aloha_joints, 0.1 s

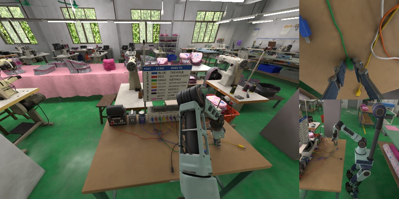R joints 10 59 -43 94 35 31 36, 425 -436 24, -5 -34 -94, 99 -16 0, 24. Torso joints 363. Base. Head -6 32. Camera 9 126 721, 84 -9 -53, -10 -99 0
[0.178, 1.031, -0.750, 1.636, 0.617, 0.543, 0.634, 0.17, 0.363, 0.000, 0.000, 0.000, -0.102, 0.563]

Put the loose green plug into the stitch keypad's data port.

[0.182, 1.025, -0.744, 1.643, 0.621, 0.532, 0.629, 0.00, 0.363, 0.000, 0.000, 0.000, -0.101, 0.561]
